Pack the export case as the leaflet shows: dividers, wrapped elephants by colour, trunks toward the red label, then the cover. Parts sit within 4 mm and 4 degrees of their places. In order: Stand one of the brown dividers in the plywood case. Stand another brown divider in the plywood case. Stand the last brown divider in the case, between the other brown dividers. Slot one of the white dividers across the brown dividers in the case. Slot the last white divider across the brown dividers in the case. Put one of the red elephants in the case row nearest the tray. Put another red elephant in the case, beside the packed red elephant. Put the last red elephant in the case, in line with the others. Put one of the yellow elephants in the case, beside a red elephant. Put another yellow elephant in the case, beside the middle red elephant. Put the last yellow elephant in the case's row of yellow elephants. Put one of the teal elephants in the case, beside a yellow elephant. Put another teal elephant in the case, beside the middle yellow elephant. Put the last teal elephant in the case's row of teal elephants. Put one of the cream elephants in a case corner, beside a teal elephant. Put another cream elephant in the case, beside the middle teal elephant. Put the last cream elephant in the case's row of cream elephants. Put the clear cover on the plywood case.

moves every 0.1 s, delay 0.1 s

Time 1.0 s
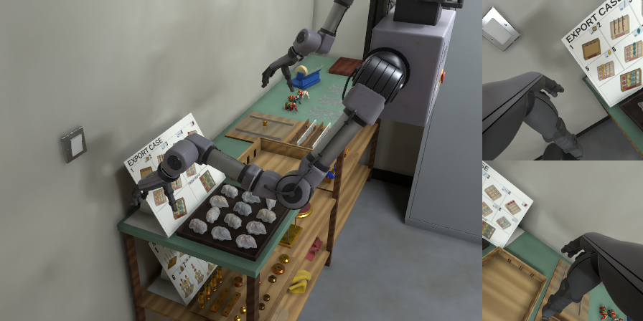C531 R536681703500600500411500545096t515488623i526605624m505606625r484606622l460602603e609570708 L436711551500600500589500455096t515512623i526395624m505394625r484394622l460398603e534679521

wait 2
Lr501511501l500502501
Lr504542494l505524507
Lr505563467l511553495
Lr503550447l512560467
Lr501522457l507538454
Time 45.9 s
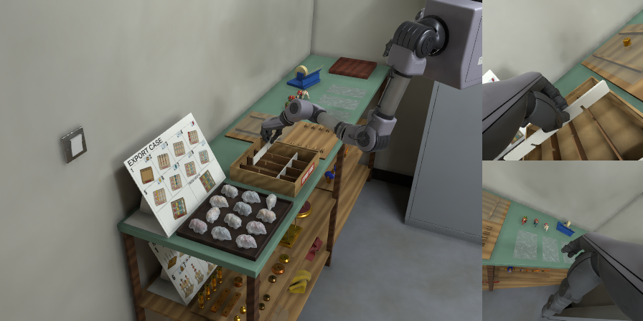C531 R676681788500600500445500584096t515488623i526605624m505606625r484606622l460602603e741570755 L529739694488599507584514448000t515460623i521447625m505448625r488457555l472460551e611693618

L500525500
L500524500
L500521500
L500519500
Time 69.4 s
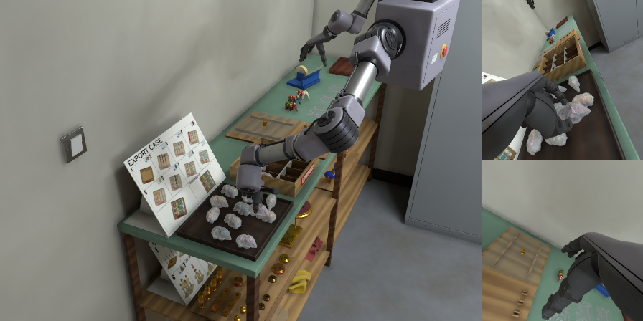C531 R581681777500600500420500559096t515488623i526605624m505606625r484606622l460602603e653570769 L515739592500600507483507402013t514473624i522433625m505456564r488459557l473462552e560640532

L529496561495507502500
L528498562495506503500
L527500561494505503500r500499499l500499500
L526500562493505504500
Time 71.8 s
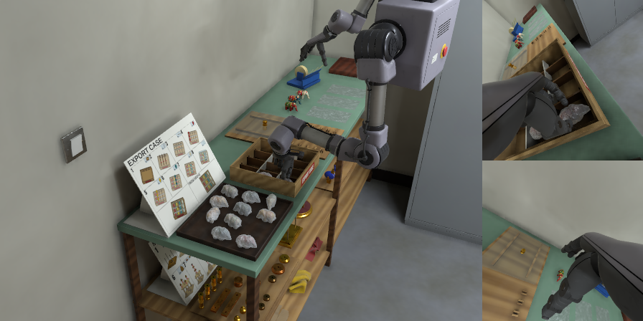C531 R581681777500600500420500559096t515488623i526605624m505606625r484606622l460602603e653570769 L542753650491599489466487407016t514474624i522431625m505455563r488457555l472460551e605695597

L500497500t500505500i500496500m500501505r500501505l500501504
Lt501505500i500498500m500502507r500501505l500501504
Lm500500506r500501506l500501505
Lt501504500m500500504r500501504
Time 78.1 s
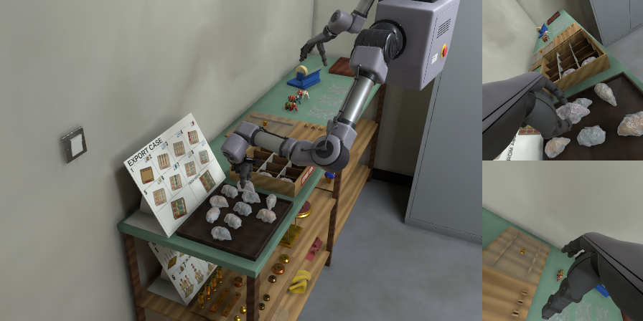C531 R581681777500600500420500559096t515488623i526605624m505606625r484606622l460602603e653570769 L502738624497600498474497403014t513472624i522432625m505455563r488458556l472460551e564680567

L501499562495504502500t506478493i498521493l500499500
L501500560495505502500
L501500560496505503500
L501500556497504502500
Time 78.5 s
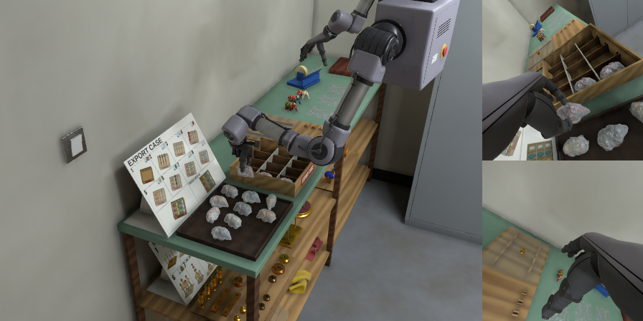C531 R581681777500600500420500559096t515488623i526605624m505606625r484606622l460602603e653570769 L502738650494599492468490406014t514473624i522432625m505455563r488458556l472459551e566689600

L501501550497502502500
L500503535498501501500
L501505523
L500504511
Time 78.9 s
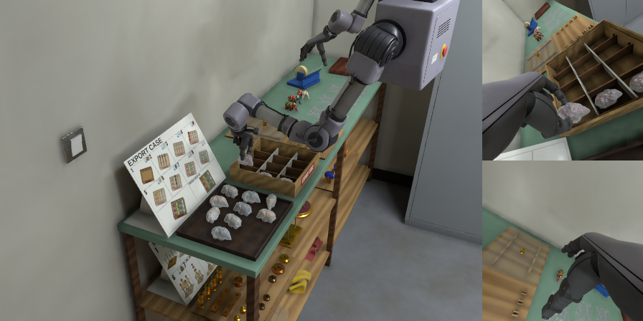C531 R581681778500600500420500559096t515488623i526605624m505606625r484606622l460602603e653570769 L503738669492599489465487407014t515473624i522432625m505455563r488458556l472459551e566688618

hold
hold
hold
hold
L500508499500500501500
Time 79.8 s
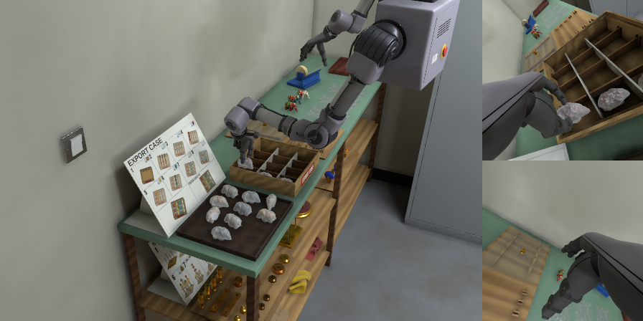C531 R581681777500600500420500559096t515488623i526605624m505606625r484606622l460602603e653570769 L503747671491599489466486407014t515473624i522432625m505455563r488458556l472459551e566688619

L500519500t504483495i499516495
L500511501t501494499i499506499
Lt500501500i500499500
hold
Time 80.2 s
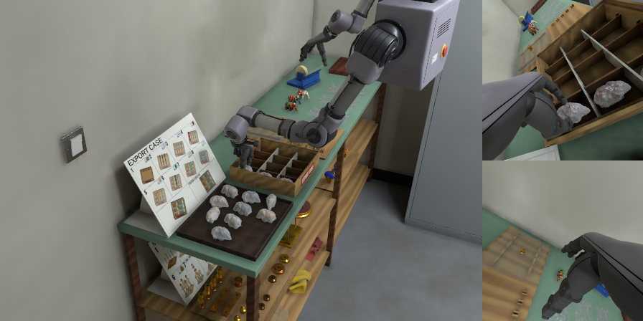C531 R581681777500600500420500559096t515488623i526605624m505606625r484606622l460602603e653570769 L503753671491599489465486407015t515474624i522431625m505455563r488458556l472459551e566687620

Li500499500
L500498499t500501500
L500497499t500505500i500497500m500501505r500502504l500502503
Li500498500m500500506r500501505l501503505
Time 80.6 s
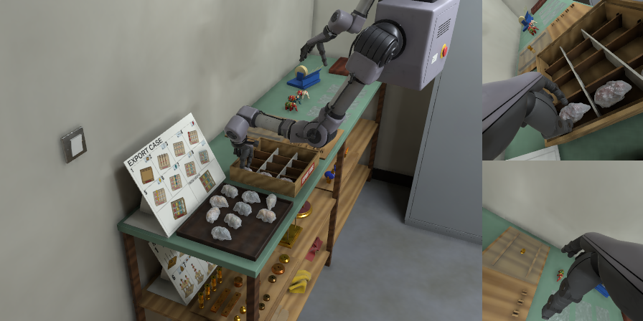C531 R581681777500600500420500559096t515488623i526605624m505606625r484606622l460602603e653570769 L503753671491599489466486407016t515474624i523430625m505456563r488458556l472459551e566688620

Lt500505500i500499500m500500506r500501505l501502505
Lt500505500m500500504r500501504
hold
L500498499t500506501
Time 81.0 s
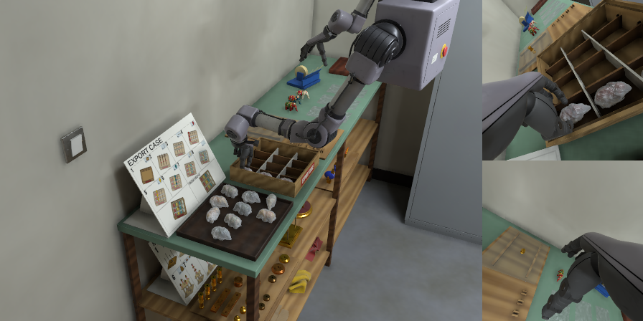C531 R581681777500600500420500559096t515488623i526605624m505606625r484606622l460602603e653570769 L503752671491599489466487407019t515476624i523428625m505456570r489460563l473462557e566688620

L499491499t500506501
L498483496t500506501
L492479485501498499500t500505501
L486479471502497498500t500503500i500498500m500500501r500500501l500500501
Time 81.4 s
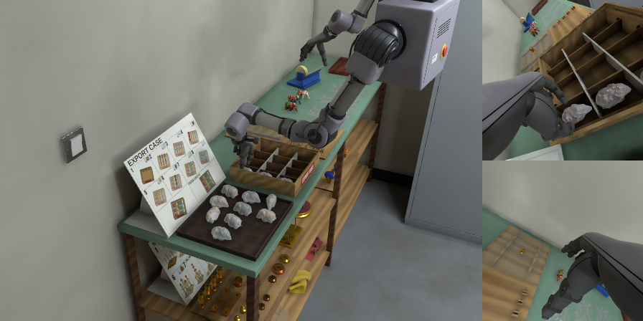C531 R581681777500600500420500559096t515488623i526605624m505606625r484606622l460602603e653570769 L502748670491599489466487407024t515481624i523428625m505456571r489460563l473462557e566688617

L479486457505495497500t500500499m500500502r500500502l500500502
L474494451507492497500t500499499m500500503
L473499447508491496500t500498500l500500502
L473500446508490496500r500500501
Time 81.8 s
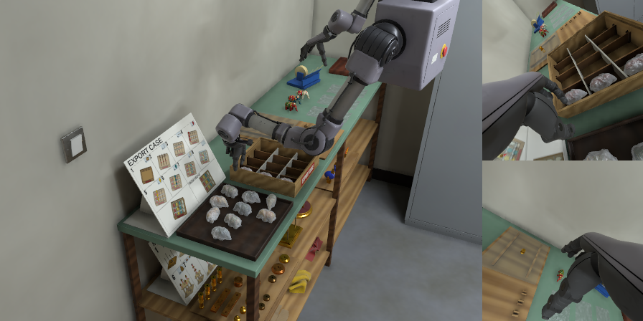C531 R581681777500600500420500559096t515488623i526605624m505606625r484606622l460602603e654570769 L493743652495600496474495404025t515482624i523427625m505456573r489460565l473462558e558685596

L473500447508490497500
L474501448508491497500
L475503451508492498500
L479507459506493499500
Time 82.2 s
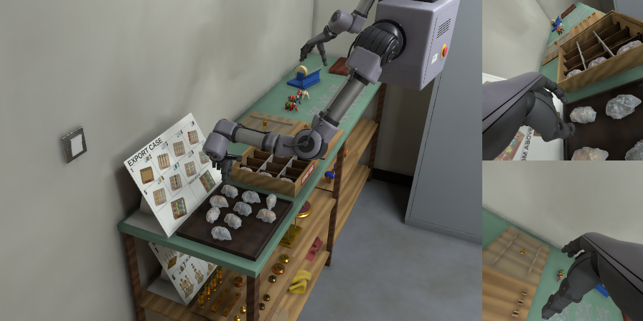C531 R581681777500600500420500559096t515488623i526605624m505606625r484606622l460602603e654570769 L482743630500600507487507401024t515481624i523426625m505456574r489460566l473462560e550677579

L487512474504496499500
L494514487
L498510496
hold
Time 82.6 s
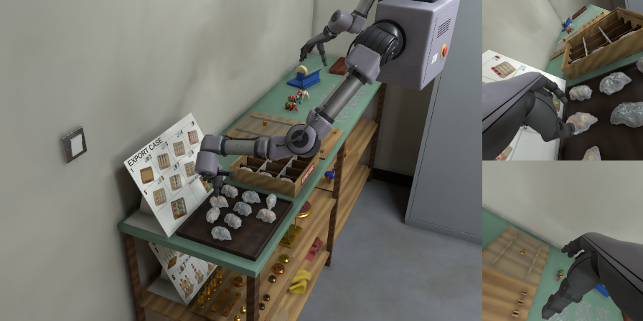C531 R581681777500600500420500559096t515488623i526605624m505606625r484606622l460602603e653570769 L477748620501599512492513401024t515481624i523426625m505456574r489460566l473462560e545674580

hold
hold
L500508499
L500516499
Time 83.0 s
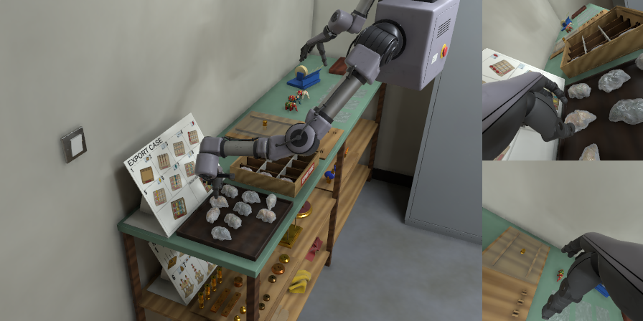C531 R581681777500600500420500559096t515488623i526605624m505606625r484606622l460602603e653570769 L477749620501599512492512401024t515481624i523426625m505456574r489460566l473462560e545674581

L500519500
L500517500t500499500i500501500
L500511500t500495500i500504500
L499505500
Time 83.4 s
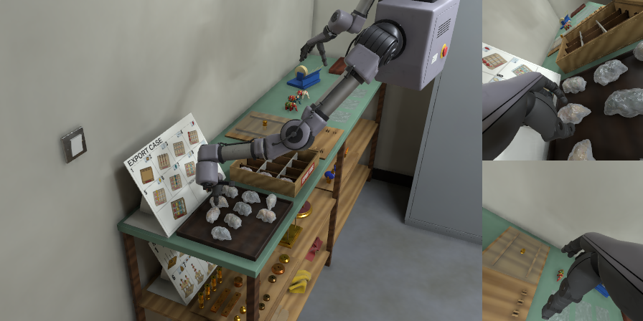C531 R581681777500600500420500559096t515488623i526605624m505606625r484606622l460602603e653570769 L477756620501599512492512401022t515479624i523428625m505456574r489460566l473462560e542673587

Lt500496500i500504500
Lt500496500i500499500
Lt500496500
Lt500501500i500499500
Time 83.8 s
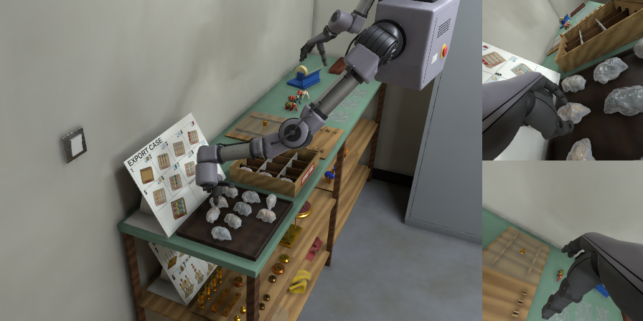C531 R581681777500600500420500559096t515488623i526605624m505606625r484606622l460602603e653570769 L477756620501599512492512401017t515474624i523429625m505456574r489460566l473462560e541672587

Lt500493498i499509498m500500499r500500499l500500499
Lt501485496i498518496m500500497r500500497l500500497
L500498500t502478493i498523493
L500490500i498520493m500500497r500500497
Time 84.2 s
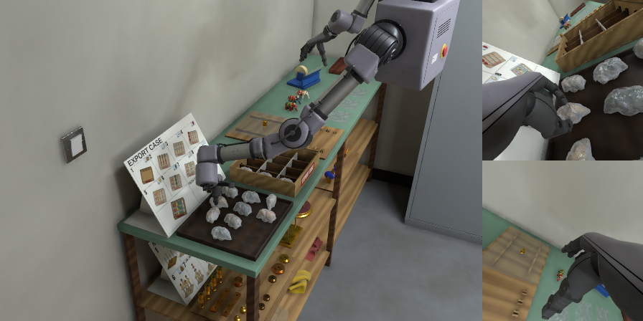C531 R581681777500600500420500559096t515488623i526605624m505606625r484606622l460602603e653570769 L477756620501599512492512401014t514473624i522433625m505456572r489460563l473462557e541673587

L501479501t504477493i498521493m500500497r500500497l500500498
L503465505499501500500m500500497l500500498
L508457514499502500500m500500497r500500497l500500498
L516465532499504500500t505478493m500500497r500499497l500500498
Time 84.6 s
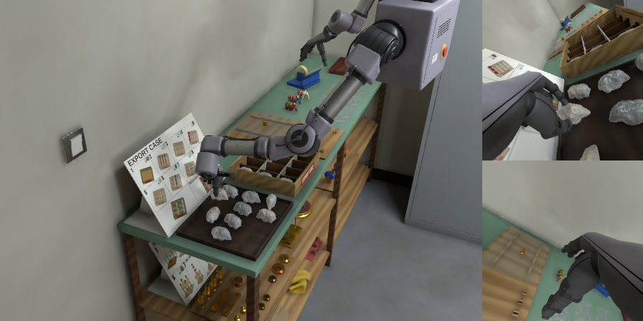C531 R581681777500600500420500559096t515488623i526605624m505606625r484606622l460602603e653570769 L478743623501599510491510401013t513473624i522433625m505456568r489460560l473462555e548674577

L525481548499506500500
L529493557499507500500m500500497r500499498l500499498
L529497558498507501500
L528499557498507501500
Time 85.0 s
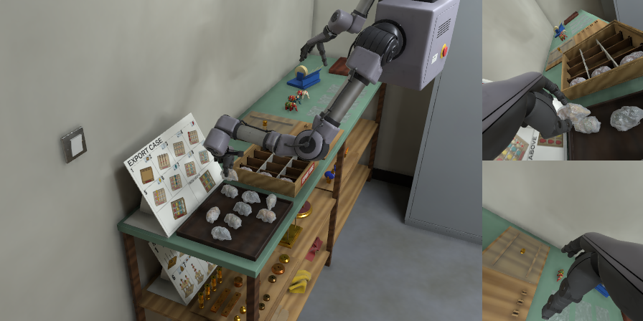C531 R581681777500600500420500559096t515488623i526605624m505606625r484606622l460602603e653570769 L490738644501600508482508402013t513473624i522432625m505456564r488459557l473461553e555682586

L528500557498508501500t506478493m500499498r500499499l500499499
L528500557498508501500
L529500558497507501500
L527500554498506501500
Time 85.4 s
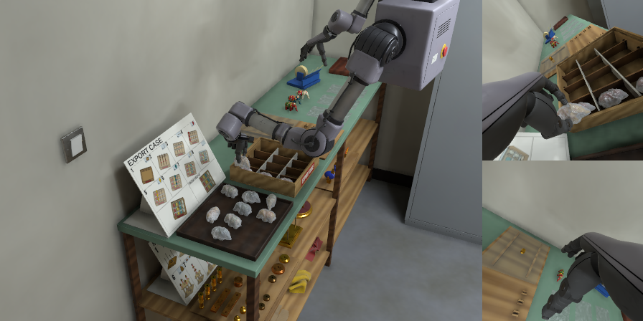C531 R581681777500600500420500559096t515488623i526605624m505606625r484606622l460602603e653570769 L502738668500600504471504404014t514473624i522432625m505455563r488458556l472460552e563688608

L524501548498505501500
L518503535499504501500
L512505522
L506504510
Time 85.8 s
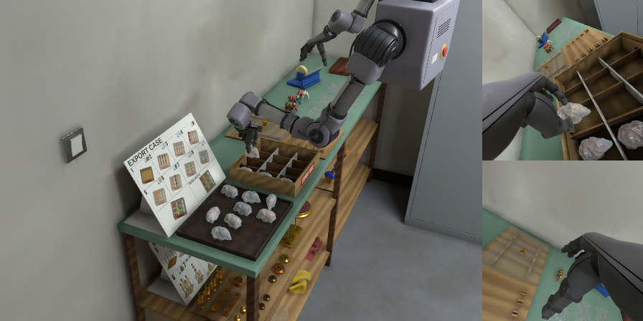C531 R581681777500600500420500559096t515488623i526605624m505606625r484606622l460602603e653570769 L510739684499600503466502406014t514473624i522432625m505455563r488458556l472460552e569688623

hold
hold
hold
L499510500500499500500
L499519500
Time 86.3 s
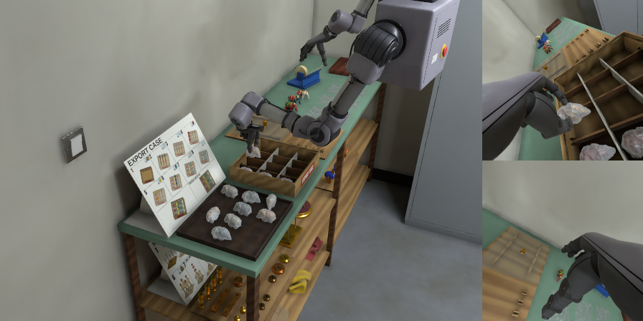C531 R581681777500600500420500559096t515488623i526605624m505606625r484606622l460602603e653570769 L510740685499600503466502406014t514473624i522432625m505455563r488458556l472460552e569688624

L500526499499499499500
L499527500500499500500
L499525500
L500521500t504483495i499516495
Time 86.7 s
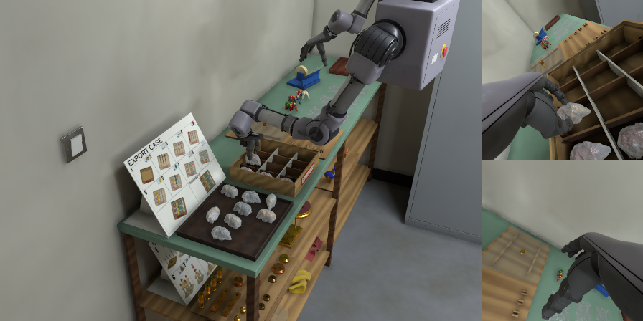C531 R581681777500600500420500559096t515488623i526605624m505606625r484606622l460602603e653570769 L510751685499600502467502406014t514473624i522432625m505455563r488458556l472460552e568687624

L500512500t501494499i499506499
L500505500t500501500i500499500
hold
Lt500501500
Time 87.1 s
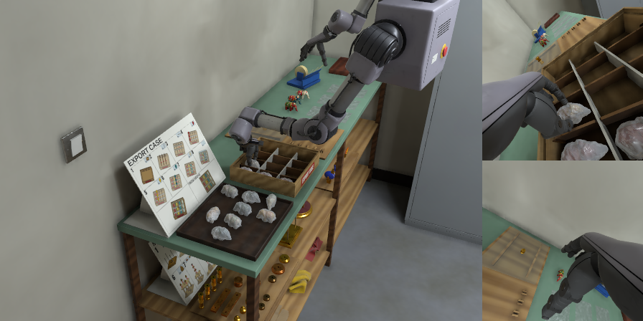C531 R581681777500600500420500559096t515488623i526605624m505606625r484606622l460602603e653570769 L510756685499600503467502406016t514474624i522431626m505455563r488458556l472460552e567687625

Li500499500
Lt500502500i500498500
Lt500503500
hold
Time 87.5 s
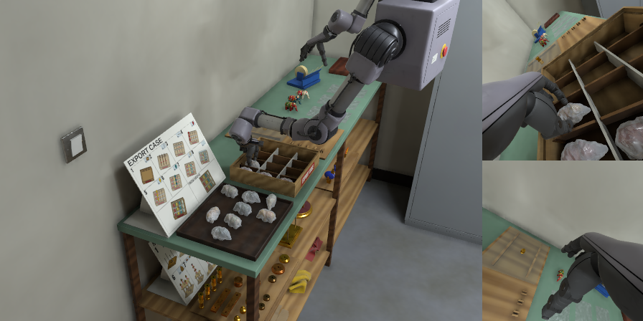C531 R581681777500600500420500559096t515488623i526605624m505606625r484606622l460602603e653570769 L510755685499600503467502406017t514474624i523429626m505455563r488458556l472460552e567687625

Lt500503500i500501500
L500497499t500503500
L500488499t500504500
L498479496500499500500
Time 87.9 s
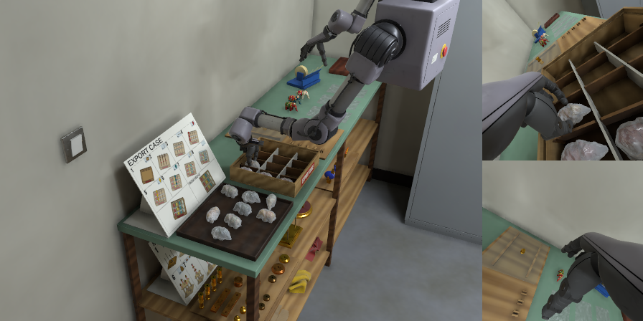C531 R581681777500600500420500559096t515488623i526605624m505606625r484606622l460602603e653570769 L510754685499600503467502406019t514476624i523430625m505455563r488458556l472460552e568687624

L494472487500496499500m500501504r500501504l500501503
L489472474500491499500t500503500i500497500m500501506r500502506l500501504
L483483459501482499500m500500506r500502506l500501505
L479494449502475499500i500497500m500500506r500501505l500501504
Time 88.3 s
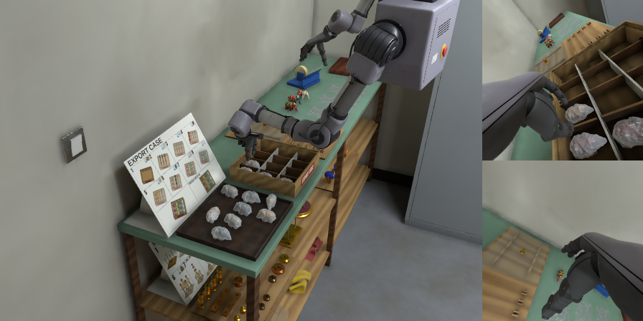C531 R581681777500600500420500559096t515488623i526605624m505606625r484606622l460602603e653570769 L507743677499600503476502403022t514480624i523428626m505456567r489459561l473461555e569690613

L477499443502471499500m500500506r500500504l500501504
L477500444502470500500
L477500445502470500500t501500501
L478500445502471500500
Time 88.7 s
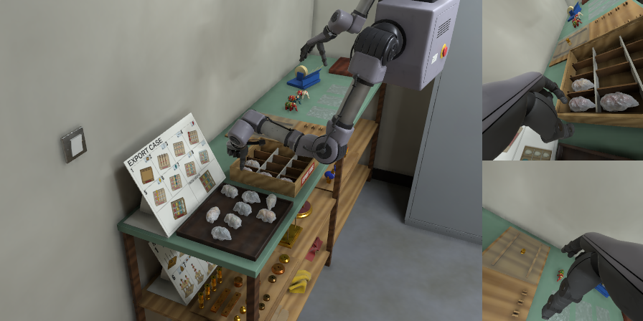C531 R581681777500600500420500559096t515488623i526605624m505606625r484606622l460602603e654570769 L497743654498600505519505402025t514481624i523426626m505456574r489460566l473462559e571690588

L477500446502471501500
L478500446502471502500
L478501444502470502500
L477501444502470502500
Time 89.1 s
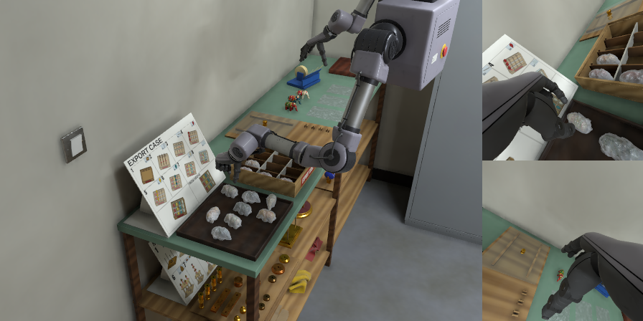C531 R581681777500600500420500559096t515488623i526605624m505606625r484606622l460602603e654570769 L487742631495600506558508419025t515481625i523426626m505456574r489460566l473462559e574684568

L477501445501470501500
L478502447501472501500
L480505453500478502500
L484509462500484502500
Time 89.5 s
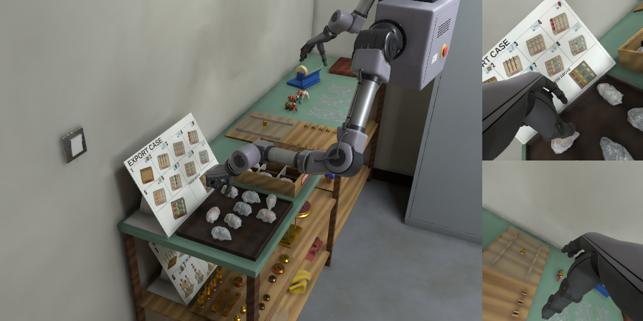C531 R581681777500600500420500559096t515488623i526605624m505606625r484606622l460602603e654570769 L478743608491599506585511449025t515481625i523426626m505456574r489460566l473462559e574678558

L490514476
L496515488499497501500
L499509496
hold
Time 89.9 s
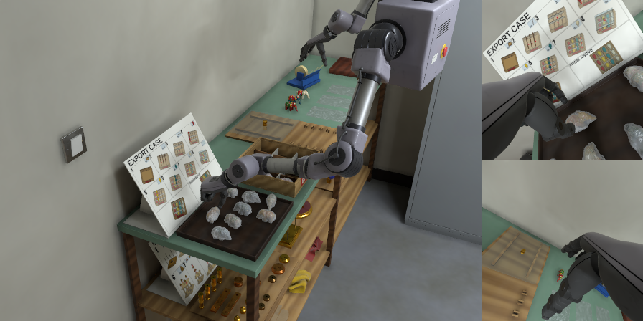C531 R581681777500600500420500559096t515488623i526605624m505606625r484606622l460602603e653570769 L474748599489599505590512458025t515481625i523426626m505456574r489460566l473462559e573679558

hold
hold
L500509501
L500517502500499500500
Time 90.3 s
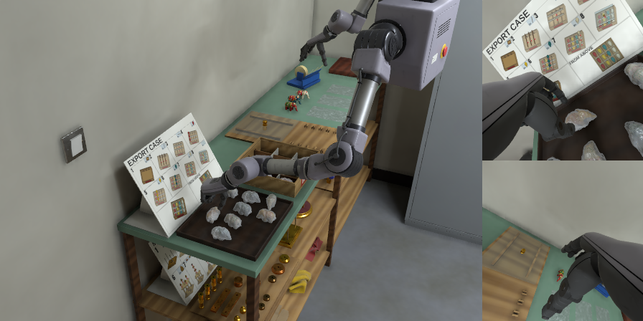C531 R581681777500600500420500559096t515488623i526605624m505606625r484606622l460602603e653570769 L474748599489599505590512458025t515481625i523426626m505456574r489460566l473462559e573679560

L500519502
L500517500t500497500i500502500
L500511499t500494500i500505500
hold
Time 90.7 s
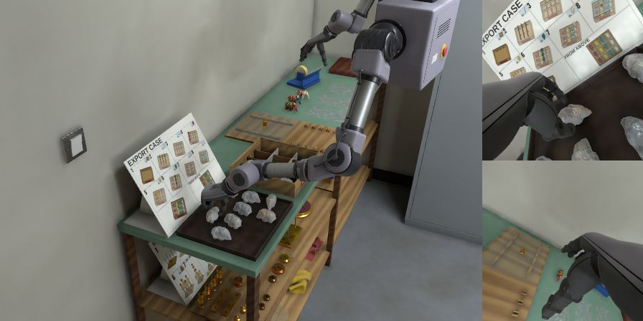C531 R581681777500600500420500559096t515488623i526605624m505606625r484606622l460602603e653570769 L474756600489599505590512459023t515480625i523427626m505456574r489460566l473462559e573682564

L500501500t500494500i500505500
Lt500495500i500499500
Lt500496499i500504499
Lt501488497i499513497m500500498r500500498l500500498
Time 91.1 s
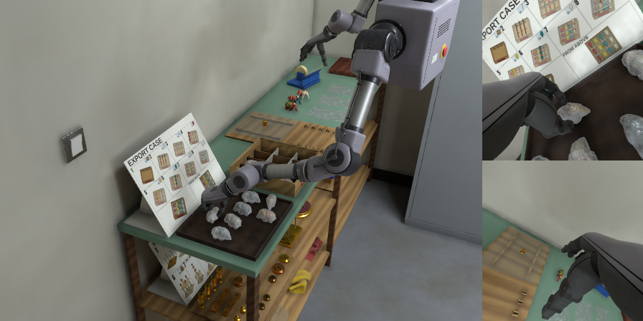C531 R581681777500600500420500559096t515488623i526605624m505606625r484606622l460602603e653570769 L474756600489599505590512459016t515474625i523430626m505456574r489460566l473462559e573682565

Lt502481494i498522493m500500497r500500497
Lt502478493i498523492m500500497l500500497
L500498500t503477493i498523492m500500497r500500497
L500491500m500500497r500500497l500500498
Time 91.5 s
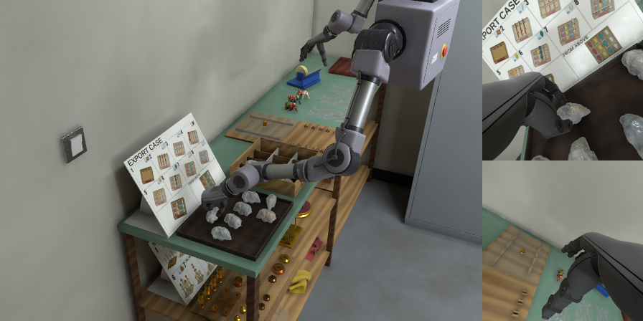C531 R581681777500600500420500559096t515488623i526605624m505606625r484606622l460602603e653570769 L474756600489599505591512459014t513473624i522432625m505456571r489460563l473462557e573682565

L501480501t505477493m500500497l500500498
L503467504500502500500m500500497r500500497l500500498
L507459510500505499500
L517465524500513499500t506477492m500500497r500499497l500499498
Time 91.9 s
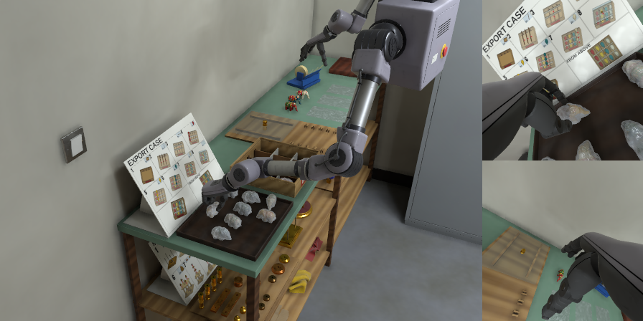C531 R581681777500600500420500559096t515488623i526605624m505606625r484606622l460602603e653570769 L475746601489599504590512457014t513473624i522433625m505456567r489460559l473462554e574678556

L527478538500522498500
L535489547499528498500m500500497l500499498
L536496549499530498500t505477493m500499498r500499499l500499498
L535499550499531498500
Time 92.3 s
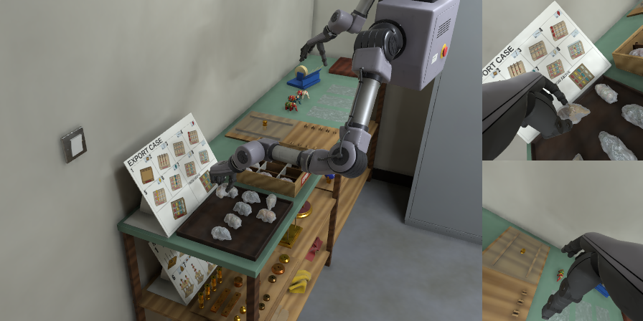C531 R581681777500600500420500559096t515488623i526605624m505606625r484606622l460602603e653570769 L487738617492600505572509431014t514473624i522433625m505456564r488459557l473461552e576678556

L535499550499531499500
L536499551499532499500
L536500551499532499500
L535499550499531499500
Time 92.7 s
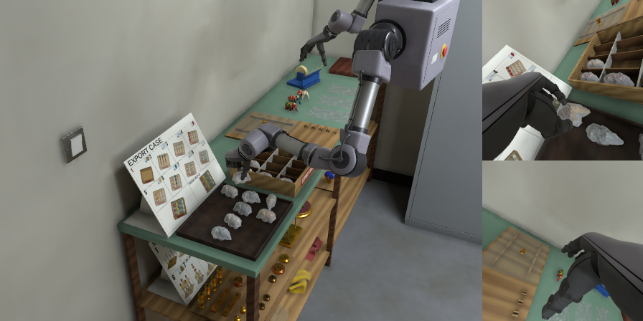C531 R581681777500600500420500559096t515488623i526605624m505606625r484606622l460602603e653570769 L502738637496600505535506406014t514473624i522433625m505455563r488458556l472461551e579686570

L536499552498531499500
L536500551498531499500
L535500550499530500500
L533500547499526500500
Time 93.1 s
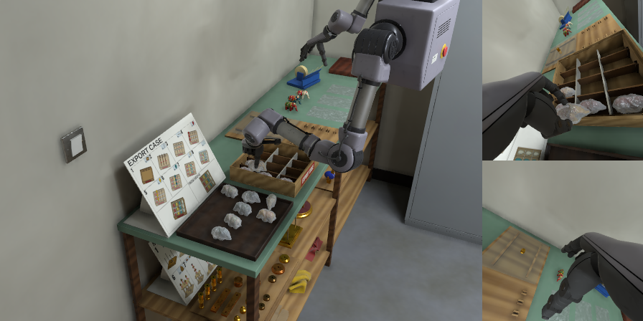C531 R581681777500600500420500559096t515488623i526605624m505606625r484606622l460602603e653570769 L517738658498600504491503400014t514473624i522433625m505455563r488458556l472461551e583694595

L530500543499520499500t506477493r500499499l500499500
L521503531499511499500
L514505519500505500500
L507504509
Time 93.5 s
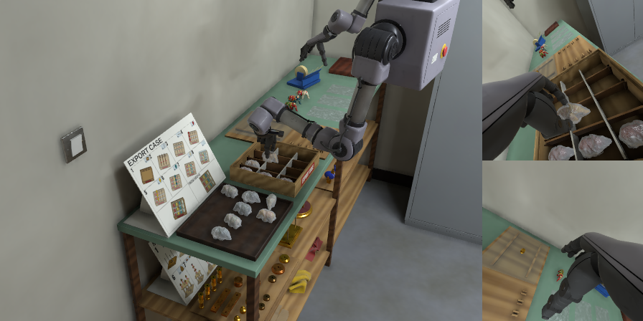C531 R581681777500600500420500559096t515488623i526605624m505606625r484606622l460602603e653570769 L528739673499600503467502406015t515473624i522433625m505455563r488457555l472460551e588694613

hold
hold
hold
L501506500
